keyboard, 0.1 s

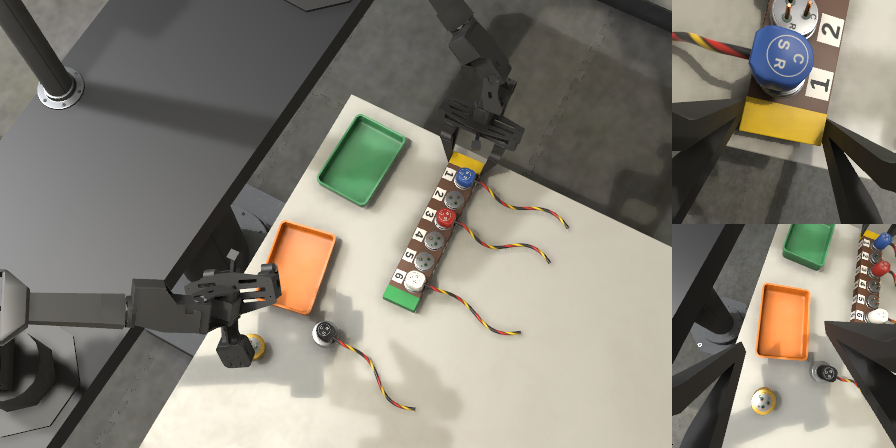R -243 1707 517, 28 80 53, 95 -32 -2, 66. L 111 1872 769, -21 89 -41, -89 0 46, 60. Camera 2690, -6 94 33, 100 7 0

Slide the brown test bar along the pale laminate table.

L> w2 x11
